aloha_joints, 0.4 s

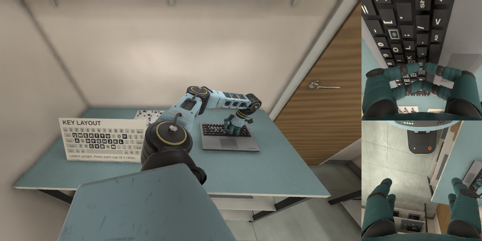R joints 144 19 -89 95 143 -101 -7, 285 -6 1236, 0 0 -100, 0 100 0, 112, tips 19 -66 131, 19 66 131, -19 66 131, -19 -66 131. L joints 72 62 -84 63 -97 93 -104, 455 506 829, -27 7 -96, -26 -97 0, 5, tips 19 10 109, 19 -11 109, -19 -6 107, -19 6 108. Torso joints 669. Base. Head 77 42. Camera 71 83 1375, 16 72 -68, 98 -22 0
[1.249, 1.085, -1.460, 1.103, -1.694, 1.618, -1.807, 0.05, 0.019, 0.010, 0.109, 0.019, -0.011, 0.109, -0.019, -0.006, 0.107, -0.019, 0.006, 0.108, 2.513, 0.326, -1.557, 1.660, 2.503, -1.770, -0.131, 1.00, 0.019, -0.066, 0.131, 0.019, 0.066, 0.131, -0.019, 0.066, 0.131, -0.019, -0.066, 0.131, 0.669, 0.000, 0.000, 0.000, 1.350, 0.740]

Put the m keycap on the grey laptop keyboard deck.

[1.241, 1.082, -1.462, 1.098, -1.693, 1.606, -1.808, 0.07, 0.019, 0.013, 0.109, 0.019, -0.014, 0.109, -0.019, -0.009, 0.107, -0.019, 0.009, 0.108, 2.513, 0.326, -1.557, 1.660, 2.503, -1.770, -0.131, 1.00, 0.019, -0.066, 0.131, 0.019, 0.066, 0.131, -0.019, 0.066, 0.131, -0.019, -0.066, 0.131, 0.669, 0.000, 0.000, 0.000, 1.348, 0.740]
